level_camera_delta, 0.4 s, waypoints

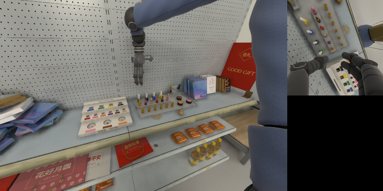R -24 222 623, 2 100 -5, -16 -5 -99, 37, tips 0 -31 176, 15 29 178, -15 29 178. Base. Head -18 28. Camera 451, 0 47 88, 100 0 0

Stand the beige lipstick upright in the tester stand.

R578593542498459500504t500498500i500503500m500503500 B500500500
